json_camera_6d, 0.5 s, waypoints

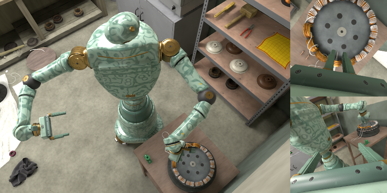R -428 145 1156, 95 -19 25, 27 90 -35, 110. L 201 336 1202, 33 54 77, -45 81 -38, 21. Base. Camera 1380, -5 -48 -88
{"right": {"position": [-0.428, 0.145, 1.156], "rotation": [0.162, -0.405, -0.900, 0.270, 0.895, -0.355], "gripper": 0.110}, "left": {"position": [0.201, 0.336, 1.202], "rotation": [0.832, 0.219, -0.511, -0.445, 0.812, -0.377], "gripper": 0.021}, "base": [0.000, 0.000, 0.000]}

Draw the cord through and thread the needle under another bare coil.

{"right": {"position": [-0.428, 0.145, 1.156], "rotation": [0.162, -0.406, -0.900, 0.270, 0.895, -0.355], "gripper": 0.110}, "left": {"position": [0.204, 0.354, 1.235], "rotation": [0.831, 0.217, -0.512, -0.446, 0.810, -0.380], "gripper": 0.021}, "base": [0.000, 0.000, 0.000]}
